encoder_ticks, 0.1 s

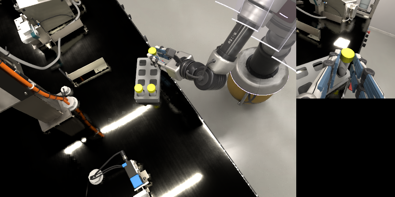R joints -15 80 56 -73 72 -47, 680 -72 107, 24 -87 -42, -96 -27 1, 29. Torso joints 215. Camera 858 365 807, -8 -40 -91, -86 49 -13
1882,2957,2690,1217,2864,1511,29,215

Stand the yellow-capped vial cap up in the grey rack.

1882,2966,2682,1216,2863,1512,18,215
